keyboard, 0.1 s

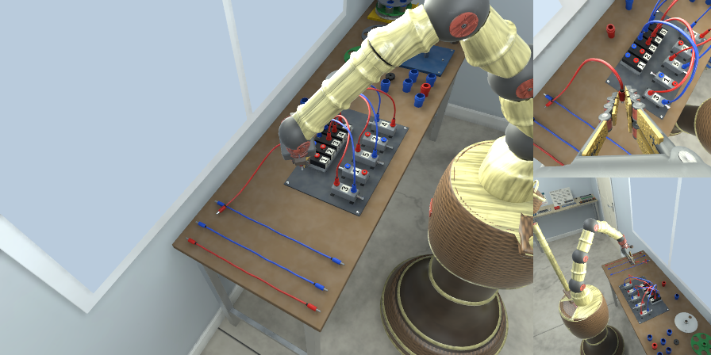R -1 936 809, 3 89 45, 100 -6 6, 12. Base. Camera 2012, -9 78 62, 99 11 0

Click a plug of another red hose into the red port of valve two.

> d9 f8 w23 i4 e4 x12
